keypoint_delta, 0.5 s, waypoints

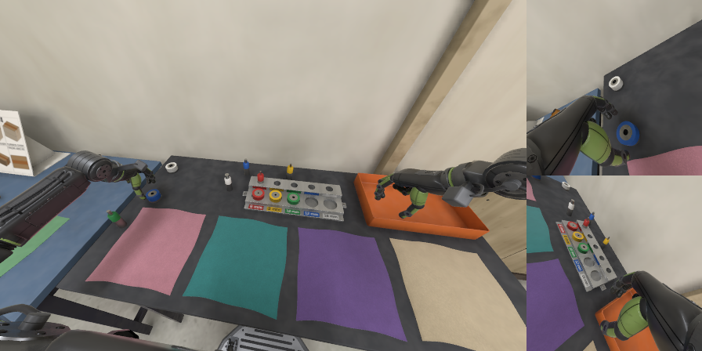R 345 379 289, 1 100 0, -41 0 91, 52, tips 15 13 125, 24 80 126, 6 81 126, -10 40 66, -21 39 59. L -435 487 444, 1 100 -1, 14 -1 -99, 67, tips 15 -6 125, 24 -87 125, 7 -88 125, -10 -40 66, -22 -39 59. Base. Head 9 43. Camera 1398, 0 69 73, 100 0 0

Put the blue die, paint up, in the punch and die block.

R500500500t500499500i500500500m500500500r500500500l499500500 L506510499502501496499501505t500500500i500500500m499500500r500500500l500500500 B500500500
